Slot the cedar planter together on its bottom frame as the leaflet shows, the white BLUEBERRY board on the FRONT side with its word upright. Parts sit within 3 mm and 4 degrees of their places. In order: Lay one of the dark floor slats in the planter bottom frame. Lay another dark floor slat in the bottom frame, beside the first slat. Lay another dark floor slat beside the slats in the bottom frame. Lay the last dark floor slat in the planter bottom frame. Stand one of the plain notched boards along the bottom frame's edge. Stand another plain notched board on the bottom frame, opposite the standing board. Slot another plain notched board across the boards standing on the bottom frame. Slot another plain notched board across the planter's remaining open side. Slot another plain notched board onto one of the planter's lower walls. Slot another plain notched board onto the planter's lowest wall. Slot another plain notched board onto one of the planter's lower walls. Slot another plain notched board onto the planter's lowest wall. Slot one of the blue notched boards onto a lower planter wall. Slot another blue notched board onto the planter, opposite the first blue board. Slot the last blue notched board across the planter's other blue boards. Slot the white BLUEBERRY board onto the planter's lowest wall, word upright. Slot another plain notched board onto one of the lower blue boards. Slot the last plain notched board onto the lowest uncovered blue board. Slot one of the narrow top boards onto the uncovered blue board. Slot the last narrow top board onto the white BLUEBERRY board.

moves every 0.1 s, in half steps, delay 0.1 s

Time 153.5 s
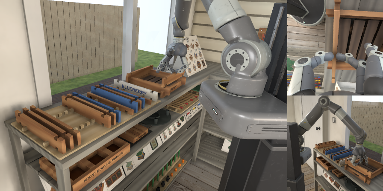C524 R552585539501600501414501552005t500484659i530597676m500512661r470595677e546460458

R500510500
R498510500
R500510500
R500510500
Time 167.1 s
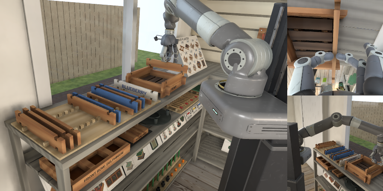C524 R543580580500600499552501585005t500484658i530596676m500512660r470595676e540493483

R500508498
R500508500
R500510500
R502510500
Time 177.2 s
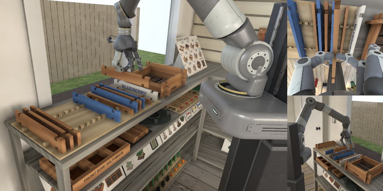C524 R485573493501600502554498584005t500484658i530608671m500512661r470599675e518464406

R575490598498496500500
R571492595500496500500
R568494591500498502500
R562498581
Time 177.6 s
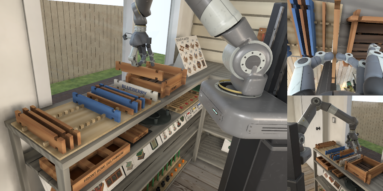C524 R501571514501600500552500585005t500484658i530608671m500512661r470599675e519463423

R552504569
R537508550
R526512534
R513518517
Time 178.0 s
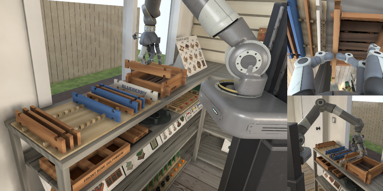C524 R511573528500600499552501585005t500484658i530608670m500512661r470599675e521466436

R503522505
R500514500
hold
hold
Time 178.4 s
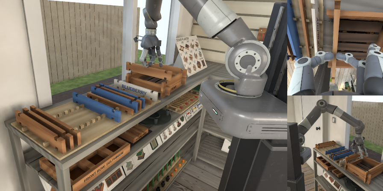C524 R513576529500600500552500585005t500484658i530608670m500512661r470599675e521468439

hold
hold
R500502500
R500506500498500500500
R500510500
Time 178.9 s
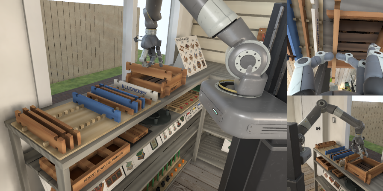C524 R513577529500600500552500585005t500484658i530608670m500512661r470599675e520468439

R498510502
R500508500
R500508500
R502510500
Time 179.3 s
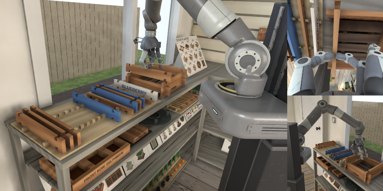C524 R512579529500600499552501585005t500484658i530608670m500512661r470599675e520469440

R502510500
R500510500
R500508500
R500508500
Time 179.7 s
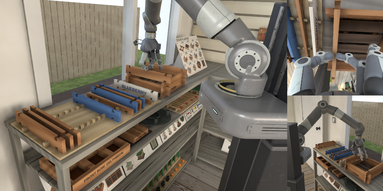C524 R512581529500600499552501585005t500484658i530608670m500512661r470599675e519470441

R500510500
R500510500
R500510500
R500510500
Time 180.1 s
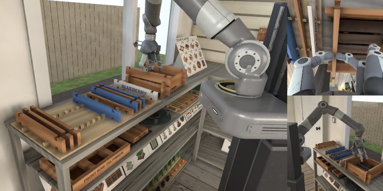C524 R512583530500600499552501585005t500484658i530608670m500512661r470599675e519471441

R500508498
R500506498
hold
hold
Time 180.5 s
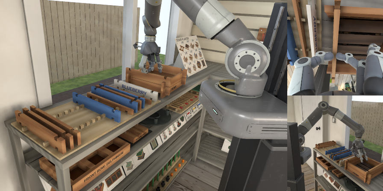C524 R512585529500600499552501585005t500484658i530608670m500512661r470599675e518472442

hold
R500500500t500503498m500494497
Rt500499500m500499500
Rt500498500m500502500
Rt500497500m500503500
Rt500497500m500504500
Rt500498500i500508494m500504500r500513492
Ri500507495r500519488
Rt500500499i500513490m500501499r500520486
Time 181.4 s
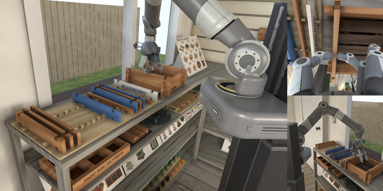C524 R512585529500600499552501585012t500481658i530609670m500516661r470601674e518472442

R500488500r500513490
R500466500i500509493r500508493
R497440495i500505495r500505495e510480480
R492414486i500504496r500503497
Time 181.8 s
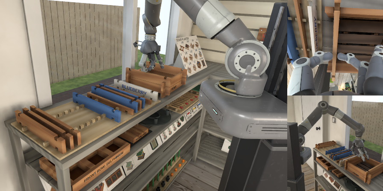C524 R512582529500600499552501585012t500481658i530620661m500517660r470621660e519470441

R483402470498492498500i500505496r500502498
R469404449498478498500i500505496
R460422433500464498500i500505496
R455442426500452500500i500501499r500501500
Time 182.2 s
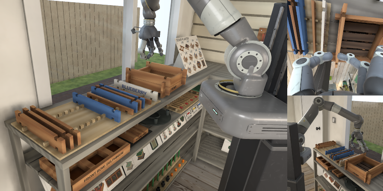C524 R508562523501600499546500589012t500481657i530623658m500517660r470624657e525461431

R453458426498444500500
R455470426498442498500
R455478426500442498500
R454484424500442500500
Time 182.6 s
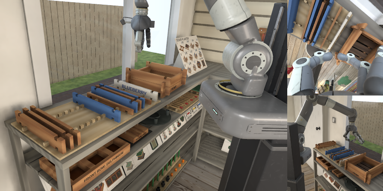C524 R498552507501600501507499600012t500481657i530624657m500517660r470625656e534451420

R454488424500442500500
R454494424500442500500
R452498423500442500500
R454502424500442500500
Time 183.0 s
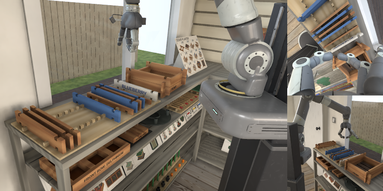C524 R488549490500600502462498592012t500481657i530624657m500517660r470625657e543446413

R456506424500442500500
R456510424498442502500
R453512426500444502500
R453514426500444502500
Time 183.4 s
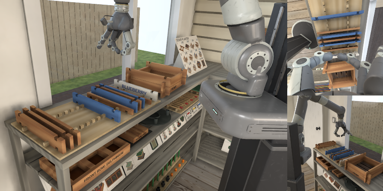C524 R478550473499600502425498566012t500481657i530624657m500517660r470625657e546444410

R456518424500442500500e493504482
R457522427500442502500e489506484
R455524426500442502500
R457524429500444502500
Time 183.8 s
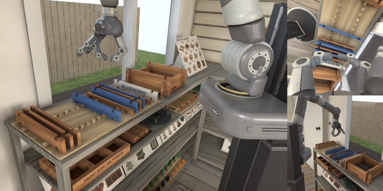C524 R467554456497600501404497526012t500481657i530624657m500517660r470625657e545445406

R457526429498444502500
R457530429498442502500
R456532430500442502500
R458534431500444502500
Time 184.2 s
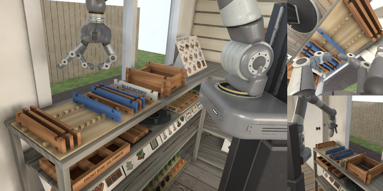C524 R458560440497600499402497482012t500481657i530624657m500517660r470625657e541447404

R458536433498444502500
R458538433498442502500
R458542431500444502500
R455548426499448504500
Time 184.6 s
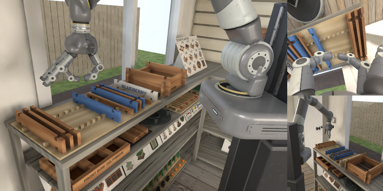C524 R448569425497600497420496441012t500481657i530624657m500517660r470625657e533452403

R457552429498460502500
R461552438498476502500
R469546451500488502500
R481538464
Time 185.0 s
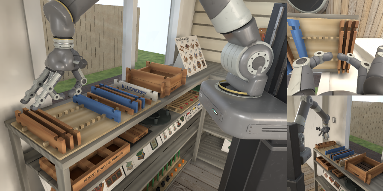C524 R438580409498600496442495419012t500481657i530624657m500517660r470625657e524459400

R488532479
R495526493
R500518500
hold
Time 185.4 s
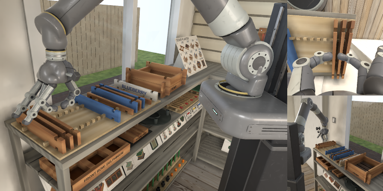C524 R435587404497600496443495418012t500481657i530624657m500517660r470625657e519463397

hold
hold
hold
hold
R486510510e486512497
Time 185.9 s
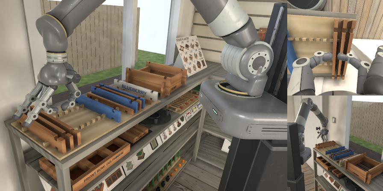C524 R435588404497600496443495418012t500481657i530624657m500517660r470625657e519464398

R472520519e473526503
R463526525498500500500e467534512
R460528529
R467530524
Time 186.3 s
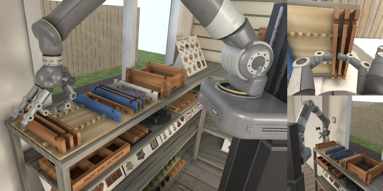C524 R429593408497600495443495418012t500481657i530624657m500517660r470625657e514469399

R479532514
R491526506
R498518502
R500510500
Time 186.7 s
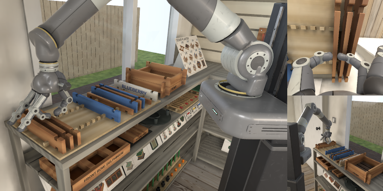C524 R425599411497600495443495418012t500481657i530624657m500517660r470625657e508475401

hold
hold
hold
Rt500505500m500495500
hold
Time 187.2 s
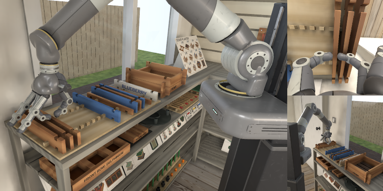C524 R425600411497600495443494418012t500481657i530624657m500516660r470625657e508476401

hold
Rt500504500m500495500
Rt500500499m500497498
Rt500502498i500496503m500493496r500497503
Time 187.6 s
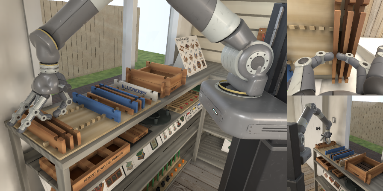C524 R425600411497600495443494418005t500485658i530624657m500513661r470625657e508475401

Rt500504497i500493506m500490494r500492507
Rt500505497i500493506r500491508
Rt500506497i500492506m500490494r500491507
Ri500492506r500491507
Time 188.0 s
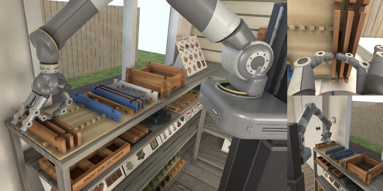C524 R425600411497600495443494418005t500484658i530618663m500513660r470617663e508476401

Ri500492506r500492505
Ri500492505r500493505
Ri500492505
R500488500i500494504r500495503
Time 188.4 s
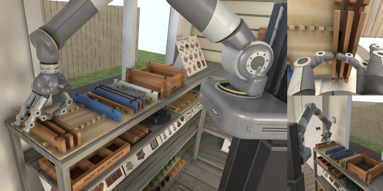C524 R425600411497600495443494418005t500484658i530608670m500513660r470608670e508476401

R500466500i500493504r500499501
R502436500
R502410500i500498501r500499500
R510400512500502500500i500498501r500500499
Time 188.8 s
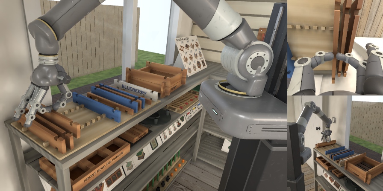C524 R425590411497600495443494418005t500484658i530600674m500513660r470607671e511472401

R525402529500506500500i500498501r500499500
R542416547500518498500r500496502
R553432561500534498500r500493504
R557452566500546498500
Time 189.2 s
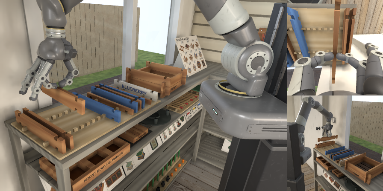C524 R432570418496600496435494424005t500484658i530599675m500513660r470603672e521461403

R553468563500556498500
R546478560500560498500e527480495
R540482555501560496500
R539486552501560496500
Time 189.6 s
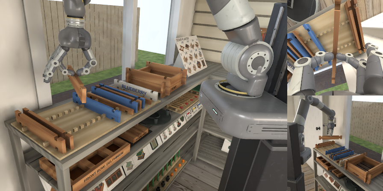C524 R443563432495600498409494458005t500484658i530599675m500513660r470599675e531453404

R538488556500558498500
R540490557500558498500
R538490554500560498500
R536492554500560498500
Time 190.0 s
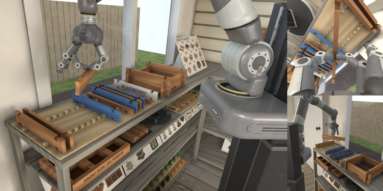C524 R452561444496600500400496503005t500484658i530599675m500513660r470598675e535451404

R536494558500558498500
R536496558498558498500
R534494557498558498500
R533496559500558498500
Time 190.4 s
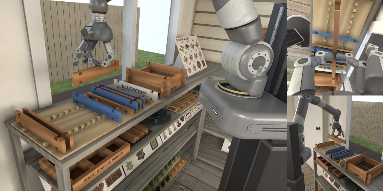C524 R460559457497600500412497548005t500484658i530599675m500513660r470598675e536450405

R533498559500558498500e490506498
R533498559500558500500
R531498559500558500500
R533498561500560498500
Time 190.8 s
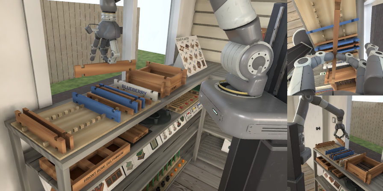C524 R467559470498600501442498582005t500484658i530599675m500513660r470598675e534451406

R531500561500560498500
R529500559500558500500
R529500561500558500500
R529500563500558500500
